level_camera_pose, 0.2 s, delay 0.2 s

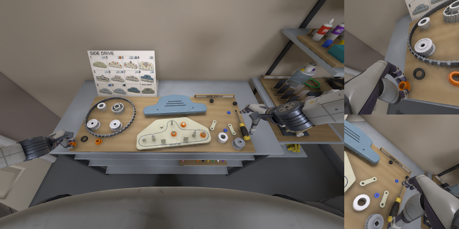R 360 512 325, 0 100 0, 0 0 100, 96, tips 15 -12 123, 21 106 124, 4 106 125, -13 107 122, -28 104 102. L -530 629 260, 0 100 0, 50 0 -87, 18, tips 15 -30 124, 23 -63 125, 6 -64 126, -10 -41 58, -21 -40 52. Base. Head 0 54. Camera 674, 0 81 58, 100 0 0
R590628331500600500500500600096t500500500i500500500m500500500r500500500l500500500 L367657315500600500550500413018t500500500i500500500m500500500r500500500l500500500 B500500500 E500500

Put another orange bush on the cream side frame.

L389651320500600500535500406004t500488497i499505499m500506498r500499499l500499499 E499500
